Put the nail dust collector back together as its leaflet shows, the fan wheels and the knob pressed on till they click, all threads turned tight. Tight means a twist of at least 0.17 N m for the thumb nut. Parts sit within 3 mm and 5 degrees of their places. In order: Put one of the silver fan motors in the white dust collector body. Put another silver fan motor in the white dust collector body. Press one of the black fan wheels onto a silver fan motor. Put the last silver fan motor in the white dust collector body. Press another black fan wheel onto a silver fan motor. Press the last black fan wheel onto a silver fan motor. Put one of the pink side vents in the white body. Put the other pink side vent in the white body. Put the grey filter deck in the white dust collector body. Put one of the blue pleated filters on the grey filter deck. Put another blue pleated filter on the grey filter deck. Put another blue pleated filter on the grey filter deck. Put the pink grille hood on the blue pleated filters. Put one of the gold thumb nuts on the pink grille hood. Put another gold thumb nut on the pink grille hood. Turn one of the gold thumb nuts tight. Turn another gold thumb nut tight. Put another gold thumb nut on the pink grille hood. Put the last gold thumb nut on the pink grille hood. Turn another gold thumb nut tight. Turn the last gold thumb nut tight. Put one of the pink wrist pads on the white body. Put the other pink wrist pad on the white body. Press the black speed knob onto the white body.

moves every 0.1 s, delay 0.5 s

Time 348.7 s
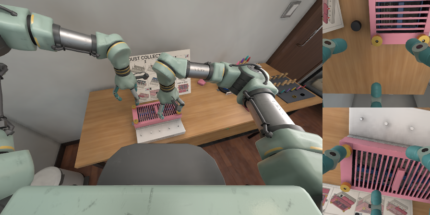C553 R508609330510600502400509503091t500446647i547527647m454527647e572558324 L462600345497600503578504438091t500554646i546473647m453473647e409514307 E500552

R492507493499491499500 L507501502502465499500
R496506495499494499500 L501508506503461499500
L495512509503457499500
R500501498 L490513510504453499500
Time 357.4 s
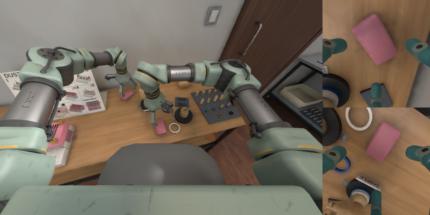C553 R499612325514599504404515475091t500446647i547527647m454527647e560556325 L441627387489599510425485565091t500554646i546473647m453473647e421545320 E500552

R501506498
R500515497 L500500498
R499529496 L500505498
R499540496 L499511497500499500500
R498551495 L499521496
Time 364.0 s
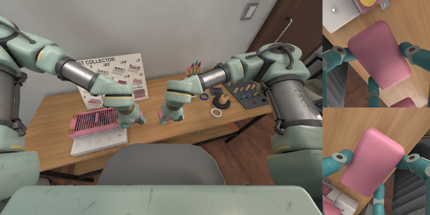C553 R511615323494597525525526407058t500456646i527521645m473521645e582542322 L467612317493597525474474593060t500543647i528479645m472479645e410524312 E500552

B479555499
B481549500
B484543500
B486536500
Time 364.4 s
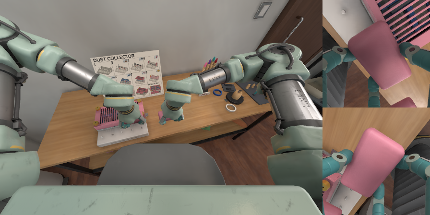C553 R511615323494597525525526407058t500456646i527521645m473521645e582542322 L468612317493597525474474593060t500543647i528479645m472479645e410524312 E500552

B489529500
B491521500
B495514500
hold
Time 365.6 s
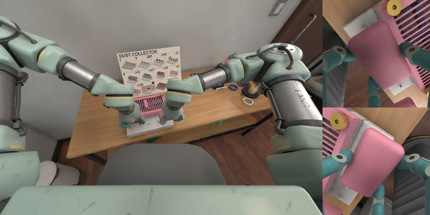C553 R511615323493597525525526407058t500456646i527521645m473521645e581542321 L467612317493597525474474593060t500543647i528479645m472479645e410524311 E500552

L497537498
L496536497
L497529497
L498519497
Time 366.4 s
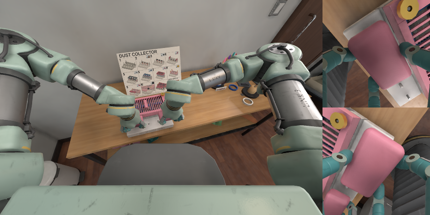C553 R511615323493597525525526407058t500456646i527521645m473521645e582542322 L466625317493597525474474593060t500543647i528479645m472479645e410534314 E500552

hold
hold
L500501500500500499500
L499504501
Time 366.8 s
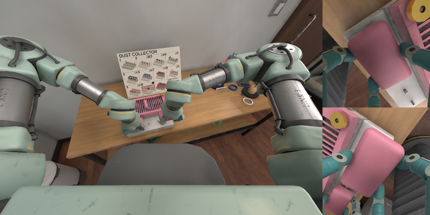C553 R511615323493597525525526407058t500456646i527521645m473521645e582542322 L466627317493597525474474593060t500543647i528479645m472479645e410537315 E500552

L499506501
L500507500e500505501
L500507500e501505501
L501506499e503503502
L501506499
L500505498
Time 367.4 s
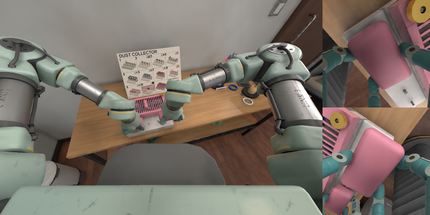C553 R511615323493597525525526407058t500456646i527521645m473521645e582542322 L466628317494597525474474593060t500543647i528479645m472479645e410538315 E500552

L500505498
L500505499
L500504499
L501503499
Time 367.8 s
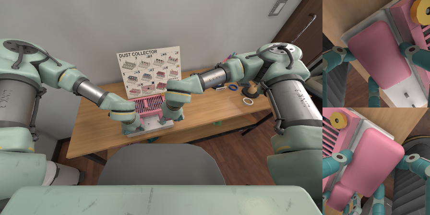C553 R511614323493597525525526407058t500456646i527521645m473521645e582542322 L466631317494597525474474593060t500543647i528479645m472479645e410538315 E500552

L501502499
hold
hold
L500499499
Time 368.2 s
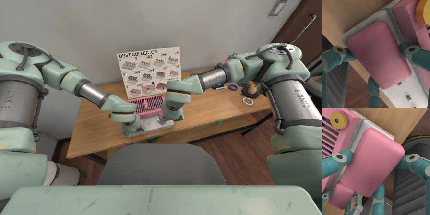C553 R511615323494597525525526407058t500456646i527521645m473521645e582542322 L466633317494597525474474593060t500543647i528479645m472479645e411540316 E500552

hold
hold
hold
Li491509497m509509497
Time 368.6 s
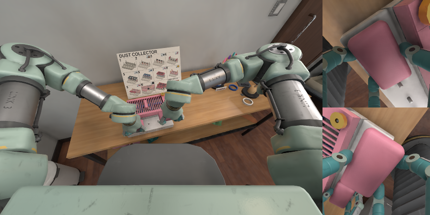C553 R511615323493597525525526407058t500456646i527521645m473521645e582542322 L466633317494597525474474593059t500543647i527479645m472479645e411541316 E500552

Lt500488498i496506499m504506499
Lt500498500i506501501m495501501
Lt500504500i512497501m488497501
Lt500505500i514496501m487496501
Li515496501m486497501
Lt500504500i513497501m489498501
Lt500503499m491499500
Lt500503499i508498500
hold
Lt500503500m501500500
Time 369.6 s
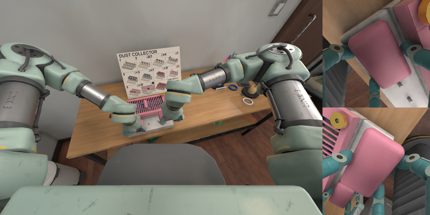C553 R511615323493597525525526407058t500456646i527521645m473521645e582542322 L466633317494597525474474593073t500546647i536477646m463476646e411541316 E500552

Li503497500m503500500
Li502497501m504500500
Li501497501m505500500
Lt500504500i500497501
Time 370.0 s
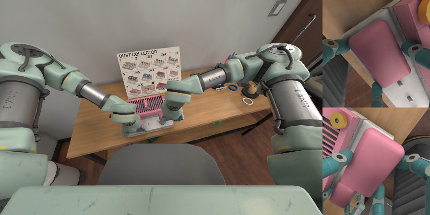C553 R511615324493597525525526407058t500456646i527521645m473521645e582542322 L466633317494597525474475593084t500547646i544477646m454476646e411541316 E500552

L500499500i499497501m502501500
L500492500t500504501
L500482500t500498501i496499501m503503500
L499467501500498499500t500488500i489504500m510506500
R499498499 L498453503499497498500t500488500i490506500m510506500
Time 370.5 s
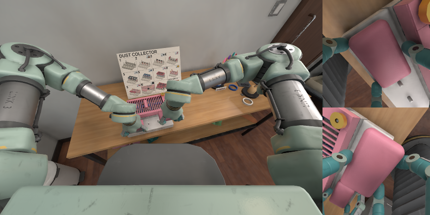C553 R511615324493597525525526407058t500456646i527521645m473521645e582542322 L466633317494597525474474593083t500548646i545477646m457475646e411541316 E500552

R493497499 L495447511497495498500t500488499i490506499m510506500e478460481
R484495499 L492446521496494497500t500495500i489507500m509506500
R470495500 L487456537494492497500t500495500m504502500
R459496501 L482467551493490496500t500496500i496503500m504502500
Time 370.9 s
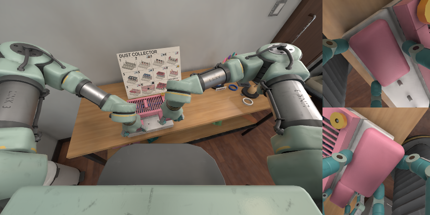C553 R511615323494597525525526407058t500456646i527521645m473521645e582542322 L466631317494597525474474593080t500547647i543475647m459477646e410538315 E500552

R453505501 L477481563492489496500t500498500i498501499
R454515501 L474491569492488496500t500494498i493504497m509505497
R463527500 L473497572492488496500t500498499i496502499m503501499
R475534500 L473499573492488496500t500494498i491505497m507504497
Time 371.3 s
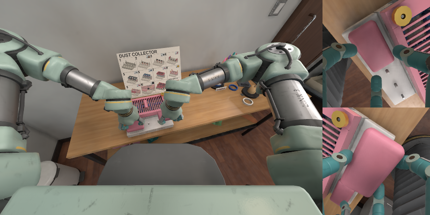C553 R509614324493597525525526407058t500456646i527521645m473521645e578542323 L464616321494597522469477592052t500534646i530483647m471484647e404527309 E500552

R487533499 L474501572493489497500t500502502i503499502m497498502
R495528499 L475503571493489497500t500502502i504498502
R499517499 L478507564494491498500i505497502
L481511554495492498500t500501500
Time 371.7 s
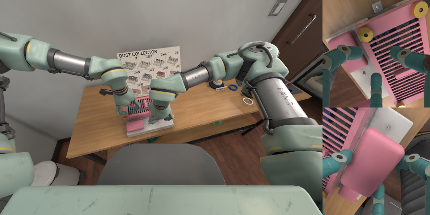C553 R496616324494597525525526407058t500456646i527521645m473521645e565544325 L458610339496599513458486590039t500528646i524486645m477487645e399527306 E500552

L486514538497494499500
L491515523
L496511511499497500500
hold
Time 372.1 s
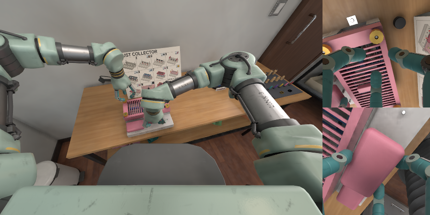C553 R491625324494597525525526407058t500456646i527521645m473521645e561551325 L450611360499600504448496585041t500529647i524486646m476486646e404532310 E500552

L500502501
hold
R501499499
hold
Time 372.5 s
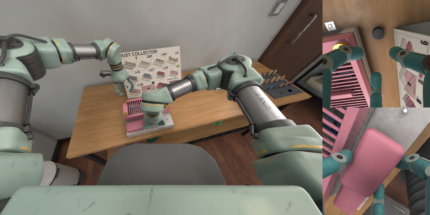C553 R491627324494597525525526407058t500456646i527521645m473521645e560552325 L445615372500600500442500582043t500530647i525485647m475485647e409537314 E500552

hold
R502502499
R503505499501499501500
R503507499
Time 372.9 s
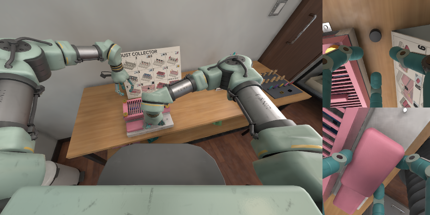C553 R491627324494597525525526407058t500456646i527521645m473521645e560552325 L445617373500600500441501581043t500530647i525485647m475485647e410538315 E500552

R502507499
R502506499
R501506499500500500500
R501506499
R501506499
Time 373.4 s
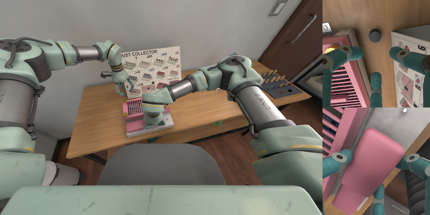C553 R491628324493597525526526407058t500456646i527521645m473521645e561553325 L445617373500600500441500581043t500530647i525485647m475485647e410538315 E500552

R501505499
R501505499
R501504499
R501503499
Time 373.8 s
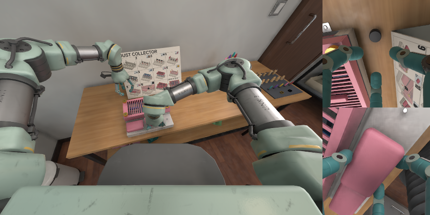C553 R491631324493596525526526407058t500456646i527521645m473521645e561555325 L445617373500600500441500581043t500530647i525485647m475485647e410538315 E500552

hold
hold
hold
Ri491491497m509491497
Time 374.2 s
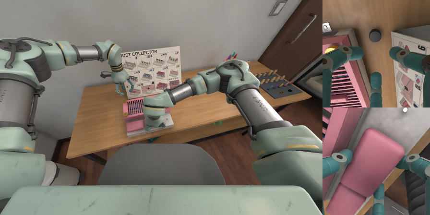C553 R491633324493596525526526407058t500456646i527521645m473521645e561556325 L445617373500600500441500581043t500530647i525485647m475485647e410538314 E500552

Rt500512498i496494499m503494499
Rt500503500i506500501m494500501
Rt500496501i513504502m487504502
Rt500496500i514504501m486504501
Rt500496500i515504501m485504501
R501500499i513503501m487503501
Ri511503501m490503501
Rm492502501
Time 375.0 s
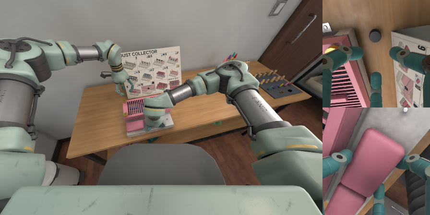C553 R491633324493596525526526407061t500455647i528522645m472522645e561557325 L445617373500600500441500581043t500530647i525485647m475485647e410538315 E500552

Rm495502500
hold
Ri503503500m499501500
Ri502503500m501501500
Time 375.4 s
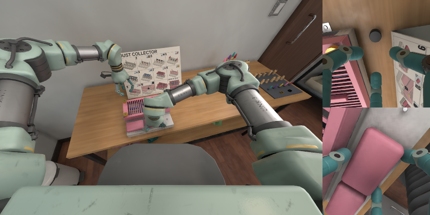C553 R491633324493597525526526407080t500452647i542523646m458524646e561556325 L445617373500600500441500581043t500530647i525485647m475485647e410538315 E500552

Rm502500500
Ri501503501m503500501
R501500500i500503501m504500501 L501499499t500499500i499501500m501501500
R501492500i499503501m505499500 L500504498501503500500t500495499i494503498m506504498
R502483500i498503501m505499500 L499511497501506500500t500499500i499500500m501501500
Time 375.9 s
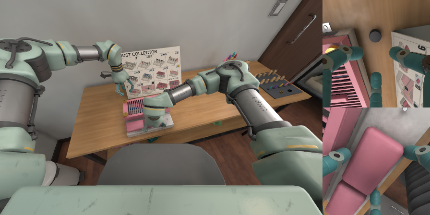C553 R491633324493596525526526407085t500452647i545524646m453525647e561556325 L445617373500600500441500581043t500530647i525485647m475485647e410538315 E500552

R503467500500500500500t500499499 L498518497500511500500
R507455498499500500500i497498500 L498523496500513500500i502499501
R519453497497500499500 L498522497500513500500
R533457495496500499500t500499500i498498499 L499519498501511500500
R551465494495500498500t500501501 L500512498
R565472493494500498500
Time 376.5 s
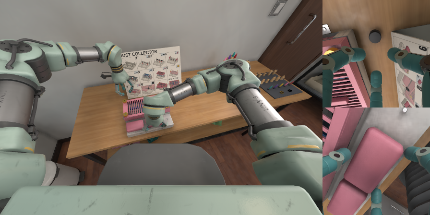C553 R491629324493596525526526407082t500452646i544527647m458525647e561554325 L444620372500600500445500584038t500528646i523486646m477487646e409539314 E500552

R573477492493500498500
R577480491492500498500
R578481490492500498500e577485467
R578482490492500498500e576484461
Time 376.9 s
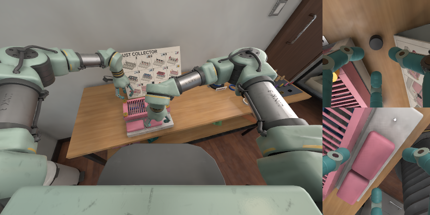C553 R499616323494597522526523406081t500451646i541524647m458525647e570544324 L444626372500600500456500590040t500528647i524486647m476486647e409543315 E500552

R578482490493500498500
R578482491493500498500
R578481491493500498500
R577481491493500498500
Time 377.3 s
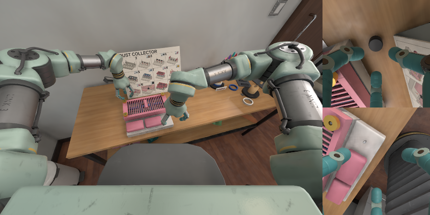C553 R520610321496599515527516405080t500452647i541524647m458525647e592540318 L444627372500600501457500590040t500528647i524486647m476486647e408543315 E500552

R571483491493500498500
R562485492494500498500
R548488494
R534491495497500498500
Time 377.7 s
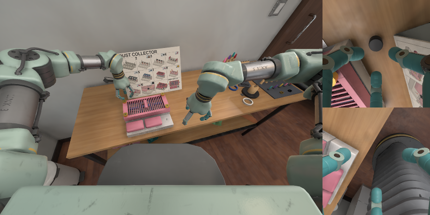C553 R544605319497600508527509404080t500452647i541524647m458525647e614536304 L444627372500600501457500590040t500528647i524486647m476486647e408544315 E500552

R520494496
hold
hold
R501498499
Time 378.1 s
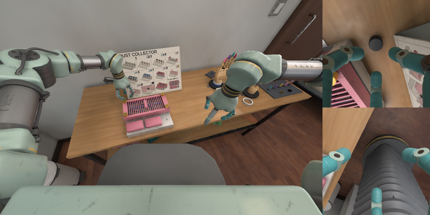C553 R563601317499600502527502404080t500452647i541524647m458525647e628534288 L444627372500600501457500590040t500528647i524486647m476486647e408544315 E500552

hold
hold
hold
hold
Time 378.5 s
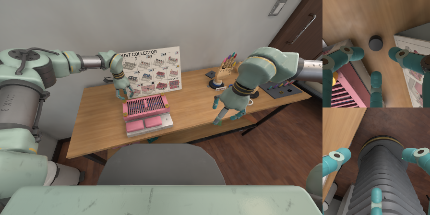C553 R569600316500600500527500404080t500452647i541524647m458525647e631534284 L444627372500600501457500590040t500528647i524486647m476486647e408544315 E500552

L499499499
R498499500
hold
L499499499
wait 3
L499504498
L499511498
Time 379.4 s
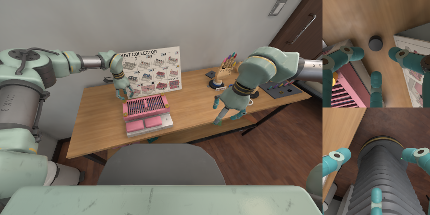C553 R569600317500600500527500404080t500452647i541524647m458525647e631534285 L444627372500600501457500590040t500528647i524486647m476486647e408544315 E500552

L499521498
L499529499500500501500
L500532499
L500531499
L500525499500500500500
L499518499t500496500i496502500m504502500
